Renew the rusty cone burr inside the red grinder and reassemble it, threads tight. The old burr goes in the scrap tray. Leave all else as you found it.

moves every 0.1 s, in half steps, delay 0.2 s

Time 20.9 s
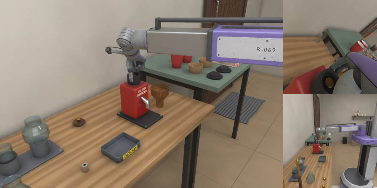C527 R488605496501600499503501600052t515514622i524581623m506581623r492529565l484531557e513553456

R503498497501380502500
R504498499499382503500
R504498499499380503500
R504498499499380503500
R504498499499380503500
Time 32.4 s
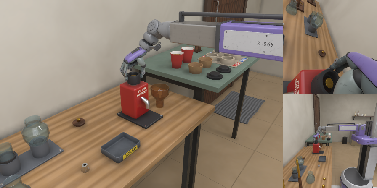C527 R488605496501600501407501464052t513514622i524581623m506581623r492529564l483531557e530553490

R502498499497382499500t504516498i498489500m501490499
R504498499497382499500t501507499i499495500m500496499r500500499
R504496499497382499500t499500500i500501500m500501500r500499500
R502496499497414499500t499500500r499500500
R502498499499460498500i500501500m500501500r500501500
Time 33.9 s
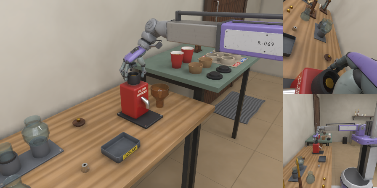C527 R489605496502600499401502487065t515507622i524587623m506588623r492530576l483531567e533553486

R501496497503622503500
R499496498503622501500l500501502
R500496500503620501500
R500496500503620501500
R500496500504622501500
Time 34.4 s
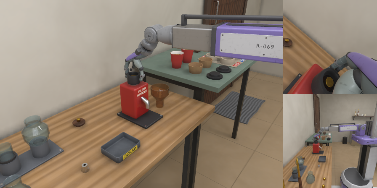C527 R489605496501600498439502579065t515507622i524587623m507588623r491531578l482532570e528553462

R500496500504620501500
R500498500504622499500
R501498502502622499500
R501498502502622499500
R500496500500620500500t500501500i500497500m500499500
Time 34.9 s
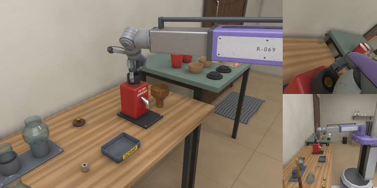C527 R489605496499600499537501593065t515507622i524587623m507588623r491532578l482532570e504553457

R500496500499620498500t500505500i500494500m500496500
R501498502499620498500t500508500i500493500m500492500
R501498502499588498500t500510500i500493500m500495500
R503496501499542498500t500503500i500499500m500495500
Rt501500499i499496500m500498499
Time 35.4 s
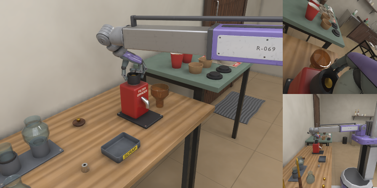C527 R488605496499600500597500522055t514512622i524583623m507582623r491532578l482532570e484553473

R502498499t502508499i499493500m500495499r500499496l501500498
Rt502516498i499490500m500492499l501499496
Rt502518498i499490500r500499496l502499496
Rt502519496i499488499m499490498r500499496l502499496
R503498501500468500500t502519497r500499496l501500496
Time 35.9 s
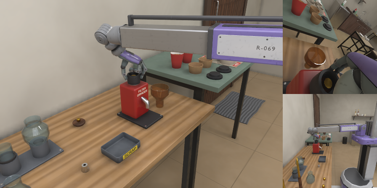C527 R489604496500600500598500517053t514513622i524581623m507580623r492531575l483531566e484553474

R503498501500424500500t502518497i499487499r500499496l501499496
R502498499501392502500r500499496l501499496
R502498499501382502500r500499496l501500496
R500498500500378500500r500499496
R500498500500380500500r500499496
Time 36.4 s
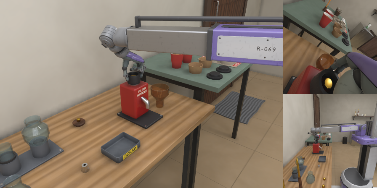C527 R489604496500600499569501573052t514513622i524581623m506580623r492529569l484530560e495553461

R501498497501378502500r500500496l500501499
R501498497501380504500
R501498497501380504500
R501498497499382503500r500500497
R501498497499380503500
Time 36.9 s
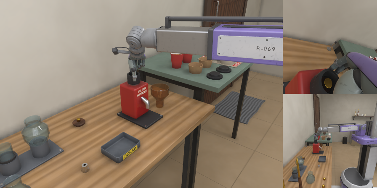C527 R489604496501600499472501596052t514513622i524581623m506580623r492529566l483531557e521552457

R503498497499380503500
R503498497499380503500
R503498497499380503500
R503498497497380503500
R503498497496380501500
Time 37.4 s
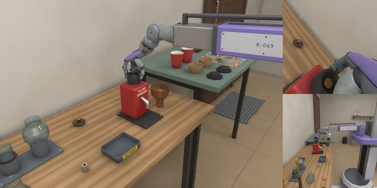C527 R488604496502600501403501525052t514514622i524582623m505581623r492529565l483531557e534552475

R503498497496380501500
R503498497496380499500
R503498497497380499500
R504498499497380499500t504516497i499489499
R504498499497380499500t502507499i500495500m500496499r500500499l500499500
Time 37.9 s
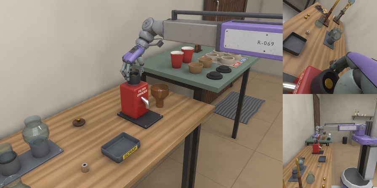C527 R488604496500600501429501430052t512513622i524581623m505581623r492529565l483531557e523552499

R502498499497382499500t501500500i500501500m500501500r500500501l501500500
R502498499497414499500t500499500r499500500l500501500
Ri500501500m500501500r500500499l500501500
R504498499500522500500t500499500i500501500m500501500r500500499
R502498499500574500500t500499500i500502500m500502500
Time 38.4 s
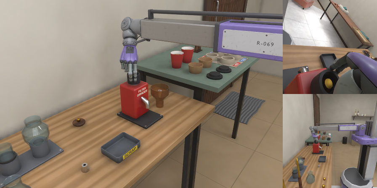C527 R488604496500600500501500400056t513511622i524583623m505582623r492528565l483532556e503553506

R502498499500606500500t500495499i500505500m500505500r500500502l500500502
R502498499500616500500t502495499m501504500r500501505l500499507
R502498499501618502500t502498500m501503500r500501505l500499508
R502496499501618502500l500500506
R502496499501616502500r499501503l500500506
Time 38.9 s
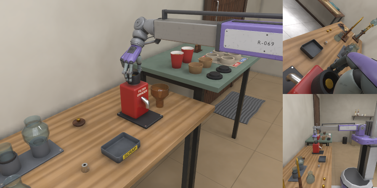C527 R489605496501600500428501430066t514506622i524588623m506587623r492529570l483531562e523553499

R502496499501618502500r499501503l500500505
R502498499501618502500r499501503l500500504
R502496499503616503500r500501503
R502496499503616503500r500501503l500501502
R501496497503618501500
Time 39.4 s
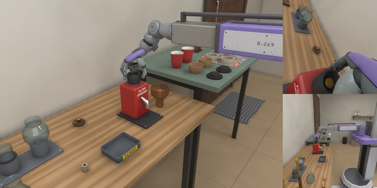C527 R489605496502600499403502523065t514507622i524588623m506587623r491531576l482531568e534553477

R499496498503616501500l500501502
R498496501504616501500l500501502
R500496500504616501500
R500496500503618501500
R501496502503618501500
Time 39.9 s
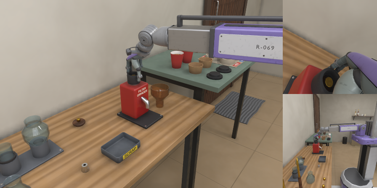C527 R489605496501600498466502594066t514507622i524588623m506587623r491532578l482532570e522552458

R499496503502616499500
R500498500501616497500
R500498500501618497500t501501500i500498500m500499500
R500498500502618499500t501505500i500494500m500496500
R501496502500616500500t500508500i500493500m500492500
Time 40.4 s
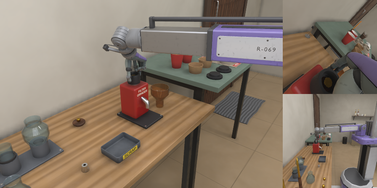C527 R489604496500600499561501579065t515507622i524587623m506587623r491532578l482532570e497553460

R501496502499584498500t500510500i500494500m500495500
R501496502499540498500t500505500i500499500m500495500
Rt501501500i500496500m500498500
R502498499500502500500t502507499i499492500m500494499r500499497l501500498
Rt503515498i499489500m500491499r500499496l502499496
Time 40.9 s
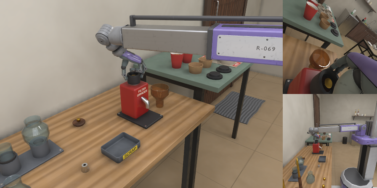C527 R489604496500600500595500533055t514512622i524583623m506582623r491532578l482532570e486553470

Rt503517497m500491498r500499496
R502498499500488500500t503522495i499487499m500489497r500499496l502500496
R502498499500448500500t503529493i498482498m500485496r500499496l502500496
R503498501500410500500r500499496l501499496
R502496499500390500500t503529493r500499496l501499496
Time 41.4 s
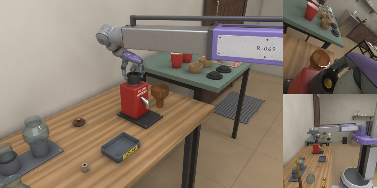C527 R489604496500600500590500545052t515513622i524581623m506580622r492530573l483531564e487553468

R500496500501388502500r500499496l500499496
R502496499501386502500r500499496
R502496499501386502500r500499496l500501498
R501496497501386502500r500500496
R501496497501388502500
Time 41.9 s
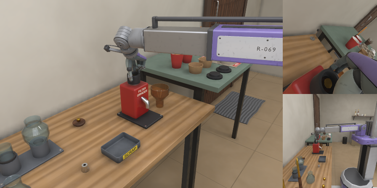C527 R489604496501600499515501599052t515513622i524581623m506580622r492528567l483530558e510552456

R501496497501388502500
R501496497501386502500r500500497l501500500
R503494497499388504500
R504496499499388503500
R504496499499388503500
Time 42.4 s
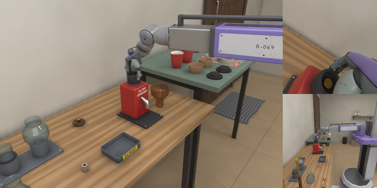C527 R488604496502600500427501568052t515514622i524581623m506580622r492529565l483531557e531552464

R504496499499388503500
R504496499496388501500
R502496499496386501500
R502494499496386501500
R502494499496398501500
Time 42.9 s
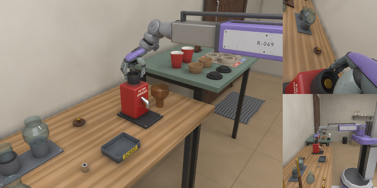C527 R488604496501600501402501478052t514514622i524581623m506580622r492529564l483531557e532552487

R502494499498440501500
R502496499497478499500
hold
hold
R502484499
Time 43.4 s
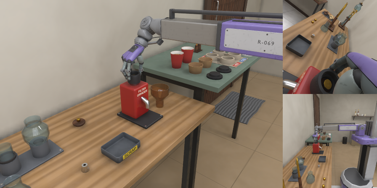C527 R488603496500600500423500436052t515513622i524581623m506580622r492529564l483531557e525552498

R502468499500502500500
R498450494500508500500
R490442489500514500500
R471450474500524500500
R456470461500534500500
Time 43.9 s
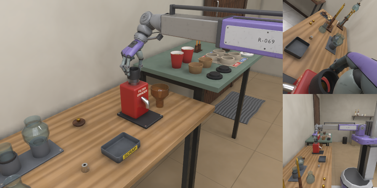C527 R487595495501600500420501440052t515513622i524581623m506580622r492529564l483531557e525545496

R446490451501540502500
R444504452501540502500
R446518451501542502500
R449528453501542502500
R452538456501542502500
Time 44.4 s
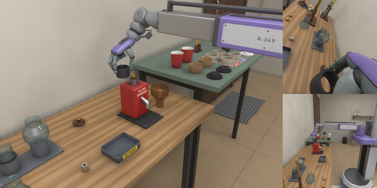C527 R474593484501600500405501469052t515513622i524581623m506580622r492529564l483531557e519543480

R457548463500540500500
R465558468500540500500
R471564472501540502500
R477570478501540502500
R483572483501540502500
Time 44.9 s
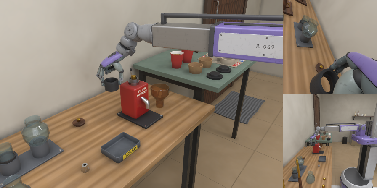C527 R464606475501600500400501504052t515513622i524581623m506580622r492529564l483531557e512554464

R489574487501542502500
R493574492502540499500
R496574495502540499500
R499576496500540500500
R501576497501540502500
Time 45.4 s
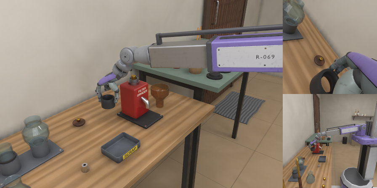C527 R460625472501600500408501539052t515513622i524581623m506580622r492529564l483531557e509570453

R502576499500540500500
R502574499500530500500
R503564501500518500500
R503546501502508499500
R502530499t502522495i498487499m500489498
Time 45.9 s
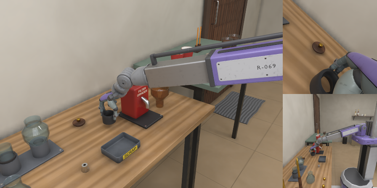C527 R460644472500600499422501563052t515513622i524581623m506580622r492529564l483531557e506587447

Rt500508499i499496500m500496499r500500499l500500501
Rt500499500i500501500m500501500r500500501l500500501
R504498501r499500500l501500500
Rt500499500r500500499l501500500
Ri500501500m500501500r500500499
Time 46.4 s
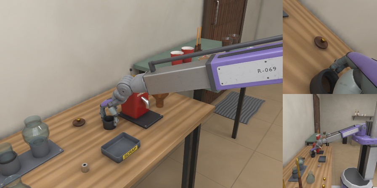C527 R460648472501600500423500564056t515512623i524583623m506582623r492529565l483531557e505590447

Rt500497500i500503500m500503500
Rt500494499i500507500m500507500r500500503l500500503
Rt500494499m500507500l499500508
R502484499r499502508l499500506
R502464499t500499500r499502507l499502507
R502436499499498503500r499501505l500501506
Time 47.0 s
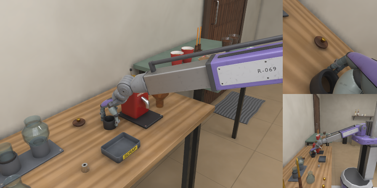C527 R460648472501600500423500564069t515505622i524590623m506589623r492529568l482530561e505590447

R501412502499496503500m500499500r500501505l500502507
R503394503500494500500t500503500i499496500m500495500l500501505
R506386504500492500500t500504500r500501502
R514384510500490500500t500504500i500495500m500495500
R521386518500490500500t500504500i500495500m500496500
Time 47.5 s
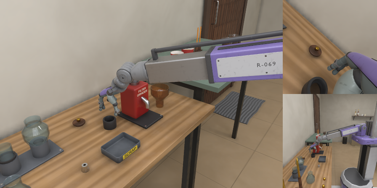C527 R460629472500600500421500561066t515506622i524588623m506587623r492531578l482532570e507572448

R533392526500490500500
R543400536500490500500t500503500
R558416547500490500500t500499500i500499500
R569432560500490500500t500505500i500496500m500497500r500500498l501500499
R578452568500490500500t500501500i501500500m500500501r500500499l501500500
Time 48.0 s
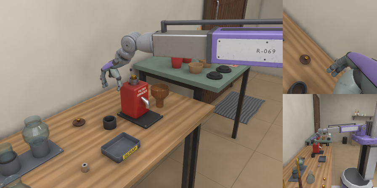C527 R467603478500600500416500554056t515511622i524582623m506582623r492531578l482532571e516550455

R580472569500492500500t500503500i500499500m500499500
R571498559500492500500t499500500i500502500m500502500l500500501
R554520544500494500500
R533540526500496500500t500499500
R515550512
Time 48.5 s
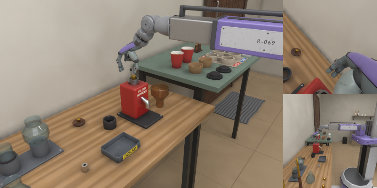C527 R485595494500600500412500547053t515514622i524581623m506582623r492531578l482532570e532546469

R505546502
R502536499i500498500m500499500
R502520499500498500500t500504500i500494500m500496500
R502508499t500507500i500491500m500492500
Rt500510500i500494500m500490500
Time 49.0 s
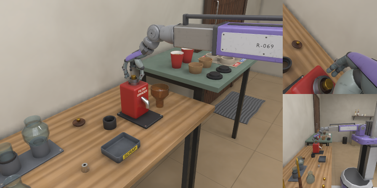C527 R488606496500600500411500546053t515513622i524581623m506582623r492531578l482532570e534555470

Rt500508500i500495500m500495500
Rt500495500i500501500
Rt500501499i499497500m500497499l501500500
Rt501509497i499494499m500494498r500499496l501500497
Rt501516496i499491498m500491497l502499496
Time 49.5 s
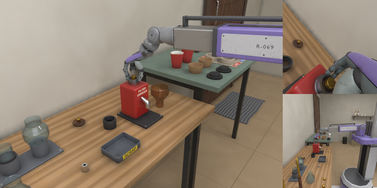C527 R488607496500600500411500545042t515517622i524575623m506574623r492531578l482532570e534555470

Ri499492499r500499496l502499496
Rt501516497i499490499m500490498r500499496l502500496
Rr500499496l501499496
R502492499r500499496l501499496
R502480499t501517496r500499496l501499496
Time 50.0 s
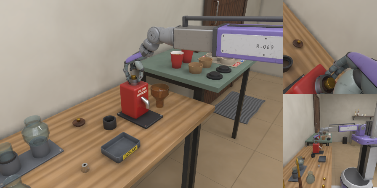C527 R488607496500600500411500545038t515519622i523572623m506572623r492530573l483531564e534555470

R502464499r500499496
R504448494500504500500r500499496l500500498
R509440484500512500500r500499496l500501498
R520442461500522500500
R529456438500530500500r500500497l500501499
